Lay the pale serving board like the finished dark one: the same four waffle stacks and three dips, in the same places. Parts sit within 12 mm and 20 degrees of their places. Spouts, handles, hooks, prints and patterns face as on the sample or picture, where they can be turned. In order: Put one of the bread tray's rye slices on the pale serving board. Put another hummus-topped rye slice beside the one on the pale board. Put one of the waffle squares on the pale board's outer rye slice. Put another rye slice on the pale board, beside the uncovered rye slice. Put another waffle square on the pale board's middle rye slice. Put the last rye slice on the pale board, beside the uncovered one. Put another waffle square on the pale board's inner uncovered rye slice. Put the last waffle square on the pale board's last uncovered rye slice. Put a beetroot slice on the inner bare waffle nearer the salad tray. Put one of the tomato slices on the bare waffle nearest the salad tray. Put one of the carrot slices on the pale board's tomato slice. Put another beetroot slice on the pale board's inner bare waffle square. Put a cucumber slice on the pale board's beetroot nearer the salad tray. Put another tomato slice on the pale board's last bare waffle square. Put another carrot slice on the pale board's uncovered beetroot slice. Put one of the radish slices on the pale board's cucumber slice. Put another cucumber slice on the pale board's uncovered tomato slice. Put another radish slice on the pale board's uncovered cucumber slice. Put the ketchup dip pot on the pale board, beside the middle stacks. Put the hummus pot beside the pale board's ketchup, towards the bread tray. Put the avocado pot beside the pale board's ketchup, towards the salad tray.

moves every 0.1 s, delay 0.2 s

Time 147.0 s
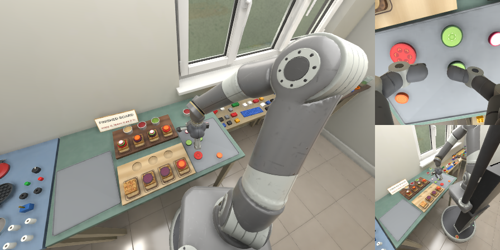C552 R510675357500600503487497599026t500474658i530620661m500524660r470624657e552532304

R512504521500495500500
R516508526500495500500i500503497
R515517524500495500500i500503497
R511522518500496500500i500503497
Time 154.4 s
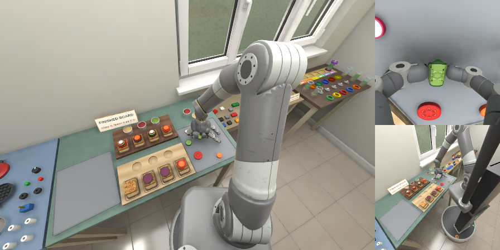C552 R519687370503600500600497495023t500476657i530622660m500522660r470618663e540539316

R500492499i500501499r500506495
R499487498500499500500
R495478494500495500500
R489471487500490500500
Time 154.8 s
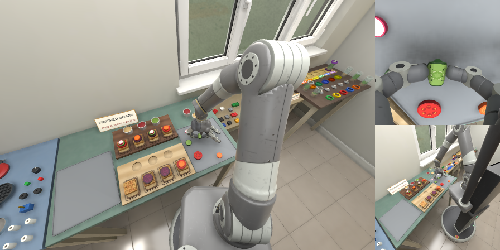C552 R519685370503600500600497495023t500475658i530620661m500522660r470619662e540537313

R480472475500482500500t500501499
R471479465499474500500
R465487461499470500500
R464493459500469500500
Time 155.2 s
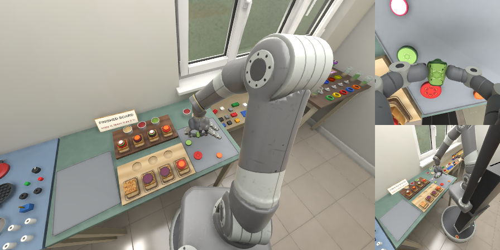C552 R514674364503600501599497511023t500475658i530621661m500522660r470623658e539531304

R465498458500469500500
R465500458499468500500
R464500458499468500500e494497490
R464500458499469500500
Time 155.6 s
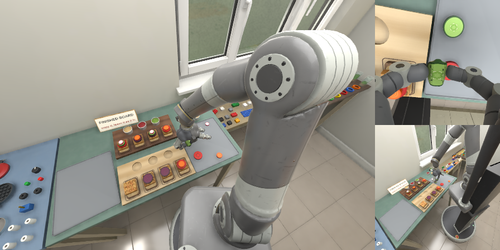C552 R498671346503600503583496555023t500475658i530621660m500522660r470623658e535527293

R465500459499469501500
R465500460499469501500
R469501463499473500500
R474503469499478500500
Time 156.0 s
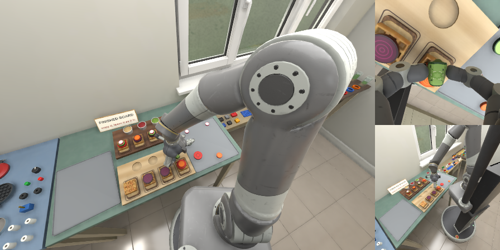C552 R482671328502600503547496588023t500475658i530621660m500522660r470623658e531525288

R482505480499485501500
R490507489499492501500
R497505496499497501500
hold
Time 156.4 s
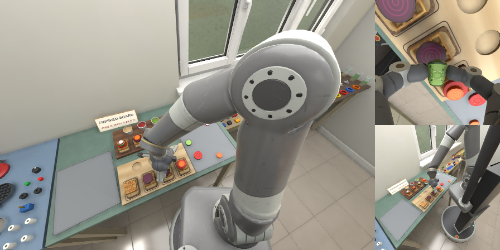C552 R471672315501600503515496599023t500475658i530621660m500522660r470623658e527526289

R500500500
R500500500500500500500
hold
hold
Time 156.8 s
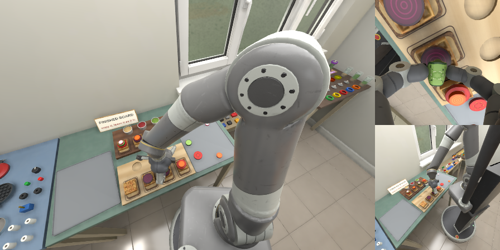C552 R469673314500600503512497599023t500475658i530621660m500522660r470623658e526526290

R498503500
R497508500
R497509501
R499506501
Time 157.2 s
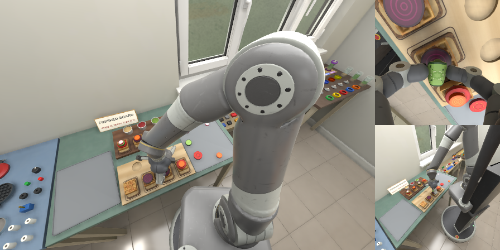C552 R469675314500600503512497599023t500475658i530621660m500522660r470623658e525527292

hold
hold
R500500500
hold
Ri500502498
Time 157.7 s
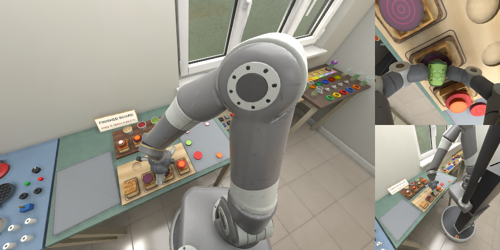C552 R468676314500600503512497599023t500475658i530621660m500522660r470623658e524528294

R500501500i500501499
Rt500499500i500501500m500501500
R500501500t500497500i500501499m500503500
Rt500496500m500504500
R501499500t500495501m500504500
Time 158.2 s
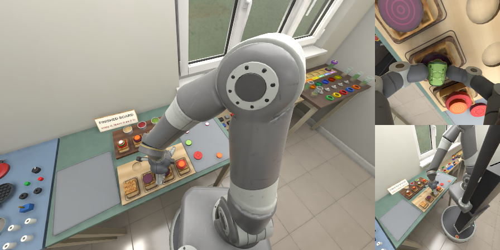C552 R468677314500600503512497599024t500475658i530620661m500522660r470623658e524528294

R501497500t500491501i500502498m500509499
Rt500491501i500503498m500509499r500501499
Rt500495500i500503497m500506500
Rt500499499m500501500
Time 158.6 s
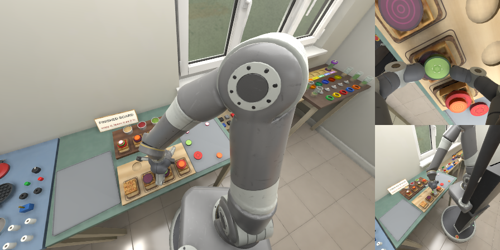C552 R469676314500600503512497599041t500467659i530622659m500531660r470623658e524528294

Rr500502498
R500499500t500497502i500501499m500503502
R500495500
R501490501
R509484505
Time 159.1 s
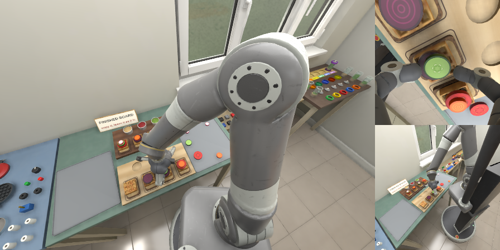C552 R469676314500600503512497599044t500465658i530624657m500533660r470623659e525528294

R519482511r500503497
R531487518500499500500
R540494524
R543498527500499500500
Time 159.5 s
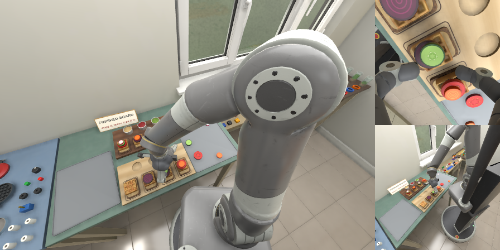C552 R473670316500600503512497599050t500462660i530624657m500536662r470623659e529525286

R544501527
R544505526501499499500
R543508525501498499500
R541514525e517505520
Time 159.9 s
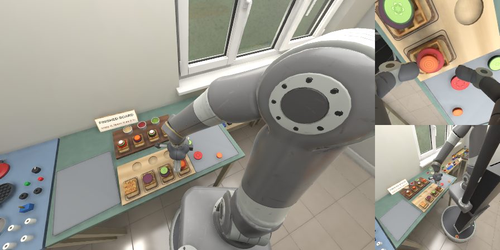C552 R493669329499600503510497599050t500462660i530624657m500536662r470622659e536523281

R538520523500499499500
R529525518
R518526511
R508521505
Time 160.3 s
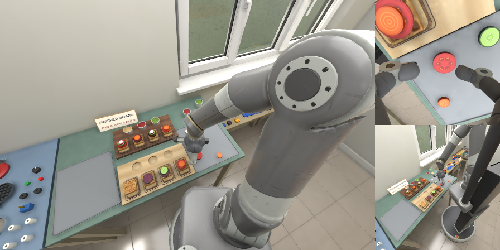C552 R509675338500600503508497600050t500462660i530624657m500536662r470622659e542525289

R503513502
R501506500
hold
hold
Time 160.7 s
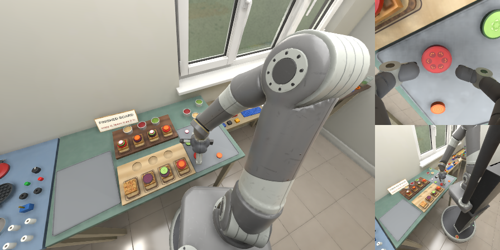C552 R515684341500600503508497600050t500462660i530624657m500536662r470622659e544529299

hold
hold
R499506500
R499512500
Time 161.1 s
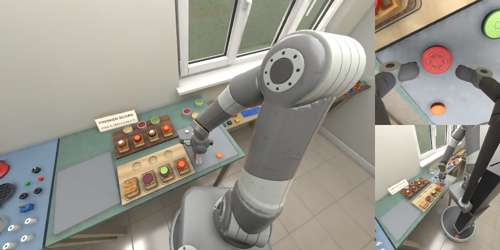C552 R515684341500600503508497600050t500462660i530624657m500536662r470622659e544529299

R499512501
R500509500
R500505499
hold
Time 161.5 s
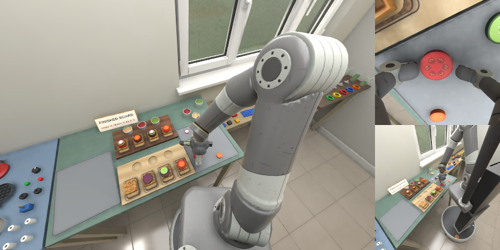C552 R514689341500600503508497600050t500462660i530624657m500536662r470622659e543531303

hold
hold
R501501500t500504497m500496498r500502498
Rt500505497m500495498
R500501500
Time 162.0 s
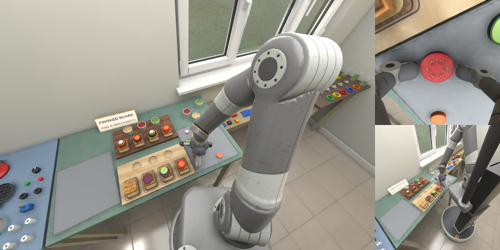C552 R514690341500600503508497600050t500463660i530624657m500535662r470622659e542532305

Rt500503499m500495499r500503497
Rt500497502m500499500
Rt500498501i500498502m500497499r500502498
Rt500499501i500494505m500497499r500499501
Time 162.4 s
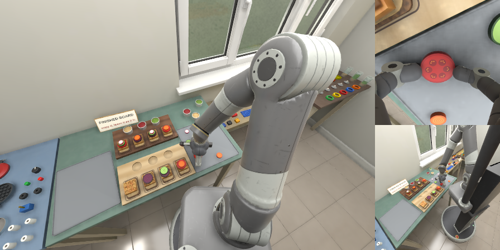C552 R514690341500600503508497600042t500466658i530624657m500532660r470621660e542532305

Rt500501499i500493506m500497499r500497502
Ri500492506m500497499r500497503
Ri500492506r500497502
Ri500492506r500495504
Rt500501499i500493505
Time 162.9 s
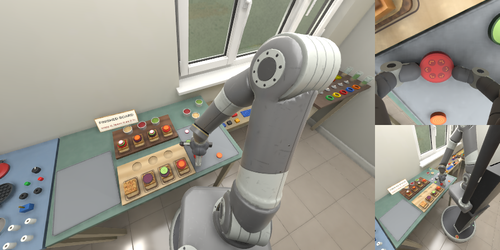C552 R514690341500600503508497600042t500465658i530616663m500530660r470618663e542532305

Rm500496499r500495503
R500499500t500502499i500495503r500497502
R500498500i500494503m500496499r500496503
R500498500i500493504r500493504
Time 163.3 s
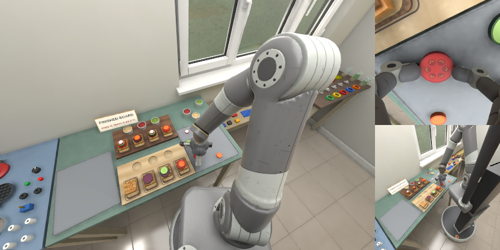C552 R514690341500600503508497600042t500465658i530609669m500530660r470613667e542532305

R500498500i500493504m500496499r500494504
R500498500t500503499r500497502
R500497500i500496502r500496502
R500493500r500497501
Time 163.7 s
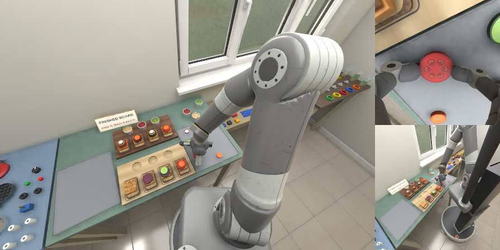C552 R514689341500600503508497600041t500465658i530602673m500529660r470606671e542532304

R500488500r500498501
R498478498r500497501
R493470496t500505499m500494498r500496502
R481468490
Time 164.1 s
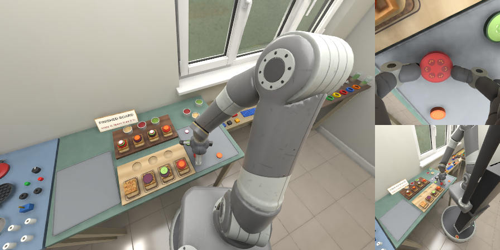C552 R514686341501600504508496600041t500465658i530599674m500529660r470603672e543530301

R469471484
R460478479
R456485477
R455491476500501501500
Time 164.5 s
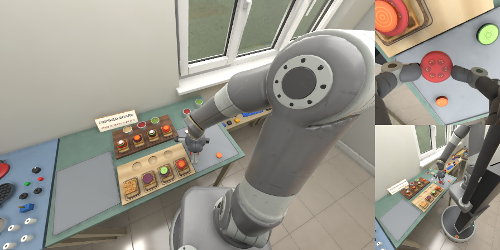C552 R504671336501600504508496600040t500466658i530599674m500529660r470599674e538524283

R454494476
R455497475499501500500
R454499476e490505517
R454500476e488506519
